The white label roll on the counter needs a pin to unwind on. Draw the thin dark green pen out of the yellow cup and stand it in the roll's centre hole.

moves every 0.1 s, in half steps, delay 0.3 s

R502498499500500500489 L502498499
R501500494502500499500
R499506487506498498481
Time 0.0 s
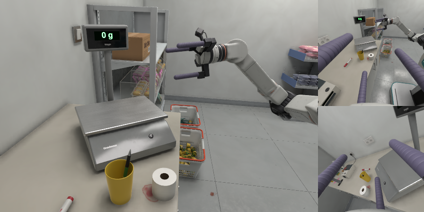C526 R512536423405508470469478592116e649590457 L531523266479514597596485523116e628542160

R493514471512498497500
R485524455519496493489
R481532441526494488500
R478538429530494488490
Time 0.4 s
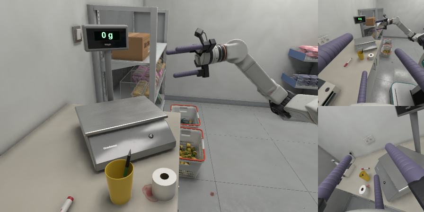C526 R511537421405510469468475591095e649590457 L531523266479514597596485523116e628542160

R475542423532494487500
R475542423534494486490
R476542425534494486500
R476542425532494487489 L504498500
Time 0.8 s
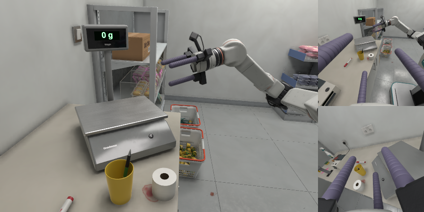C526 R506545407408524469461460583073e644581460 L531523266479514597596485523116e628542160

R478542424532492487500
R478542424534492486490
R477542427534494486500
R477538430533494488500
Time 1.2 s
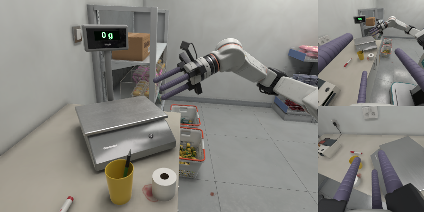C526 R500555390413541473452445569052e631565463 L531523266479514597596485523116e628542160

R479538433531494490495e406434467
R480538435530494488500e406438460
R481536436527494487500e409442454
R482528442525494491500e420444449
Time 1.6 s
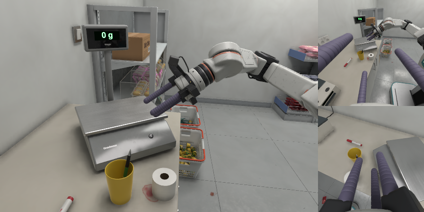C526 R494565374419556481443435550037e611547461 L531523266479514597596485523116e628542160

R486526452521496492500e434454452
R492514469515498493500
R498508485508498497500
hold
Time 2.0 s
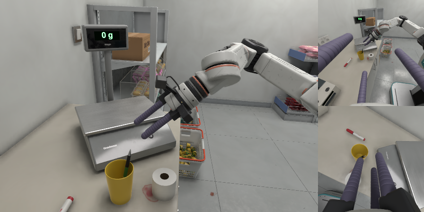C526 R489573360425566490435431533036e592534451 L531523266479514597596485523116e628543160

R503498501
R501498502500500500500
hold
R500500500
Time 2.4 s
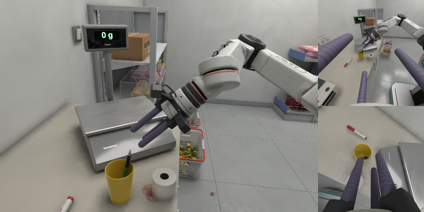C526 R488575357427568493434431529036e586530446 L531523266479514597596485523116e628543160

R496506500
R488518500
R479532501
R474540500
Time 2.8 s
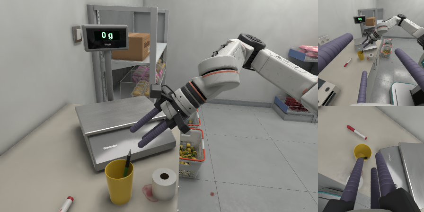C526 R488575357427568493434431529036e585530445 L531523266479514597596485523116e628543160

R473542498
R475538497
R483526499
R491514501
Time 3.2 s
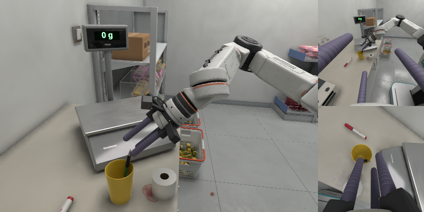C526 R482584357427568494433431529036e581532443 L531523266479514597596485523116e628543160

hold
hold
R503498501499500498473
hold
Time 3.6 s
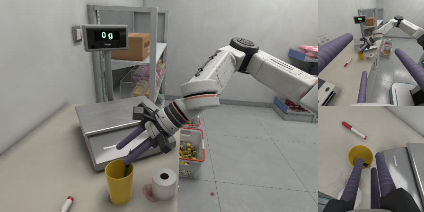C526 R479588356427568494434431529036e579533442 L531523266479514597596485523116e628543160

hold
hold
hold
hold
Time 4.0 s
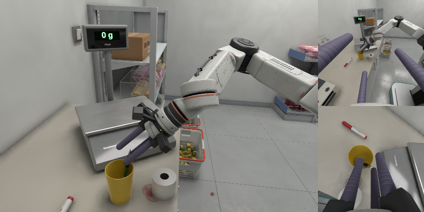C526 R479588356427568493433432529036e579533442 L531523266479514597596485523116e628543160

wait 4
R504496502
hold
hold
hold
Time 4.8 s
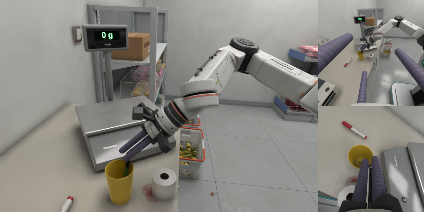C526 R479588356427568493433432529012e579533442 L531523266479514597596485523116e628543160

R503490501501498502500
R502478499
R501460497503496498500
R498444497506492498500
R497428495508490497500
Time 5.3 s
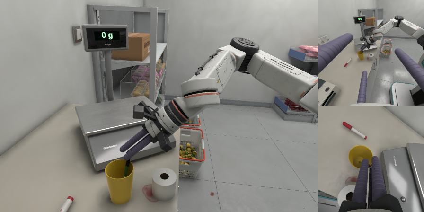C526 R479587356427568493433431528012e579533443 L531523266479514597596485523116e628543160

R501416494508488497500
R513414494511484498500e507472493
R530424495514480496500e512476497
R557450497516478495500
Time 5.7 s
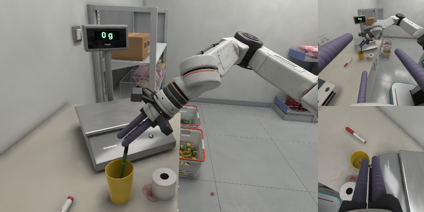C526 R478571355429570491430431519012e581526441 L531523266479514597596485523116e628543160

R580478499516476495500
R588500501516476495500
R587516502515480493500
R568530502511486495500
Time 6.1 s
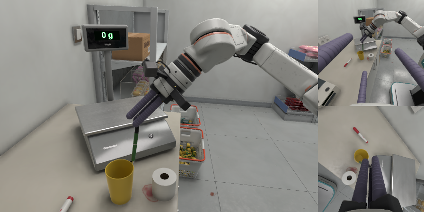C526 R490560354433573488426432499012e587522443 L531523266479514597596485523116e628543160

R544538503508490497500
R523536502
R507524500
R503512501
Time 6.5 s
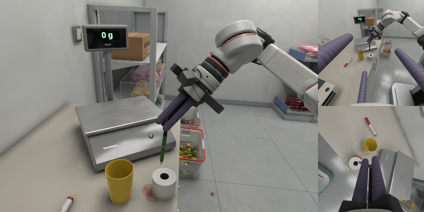C526 R504565354437576487426435484012e593525448 L531523266479514597596485523116e628543160

hold
R503498501
hold
R503500501
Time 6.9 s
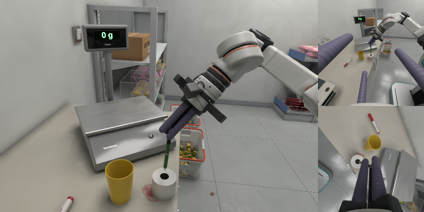C526 R505569354437577487425436484012e593526448 L531523266479514597596485523116e628543160

R501508502
R501520502499500498500
R500534500
R501544502497500499500
R501552502
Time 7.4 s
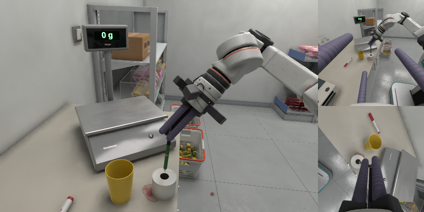C526 R505571354438577487425436484012e593527448 L531523266479514597596485523116e628543160

R504552502
R506542501500500500500
R507532503
R508522502
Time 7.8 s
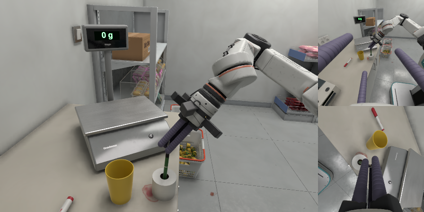C526 R505581354438577486424436484012e592530449 L531523266479514597596485523116e628543160

R510516501
hold
R504500502
hold
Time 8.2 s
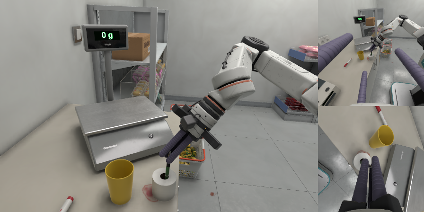C526 R506588354438577486424436484012e592532450 L531523266479514597596485523116e628543160

hold
R503500501500500500536
hold
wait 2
R501498502
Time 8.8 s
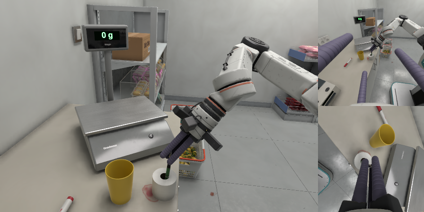C526 R506589354438577486425436484012e592533450 L531523266479514597596485523116e628543160

hold
R503496501500500500505
R508490502
R514480503500500500514
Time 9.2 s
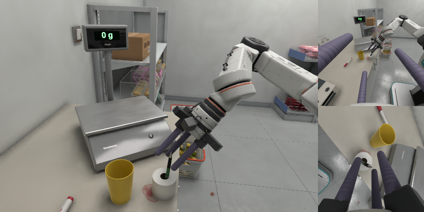C526 R506589354438577486424436484048e592533450 L531523266479514597596485523116e628543160

R525462506e514502508
R534444509500500500523
R538430511
R537422510500500500526
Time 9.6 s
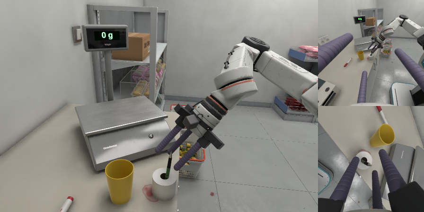C526 R508587355438577486424437484067e593532451 L531523266479514597596485523116e628543160

R532426506
R527434504500500500510
R519452504
R511470502
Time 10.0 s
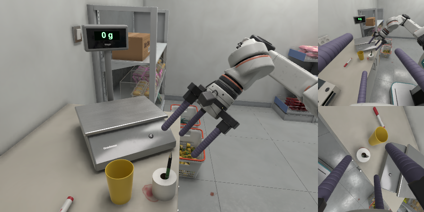C526 R515572357438577486425436484106e599531453 L531523266479514597596485523116e628543160

R506486501
hold
hold
hold
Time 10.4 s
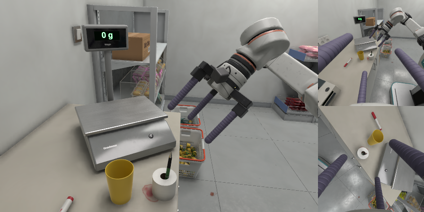C526 R520562357438577486424436485116e602529453 L531523266479514597596485523116e628543160

hold
hold
hold
hold
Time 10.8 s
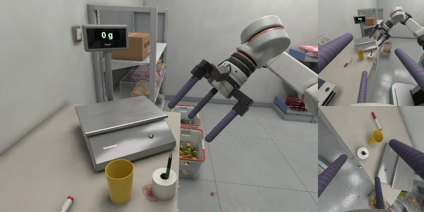C526 R519561357438577486424436484116e602528453 L531523266479514597596485523116e628543160

hold
hold
hold
hold
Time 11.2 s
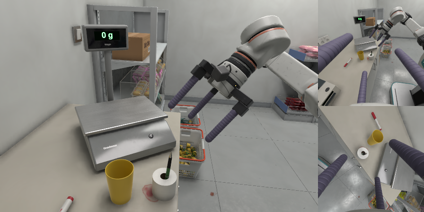C526 R519561357438577486424436484116e602528453 L531523266479514597596485523116e628543160

done
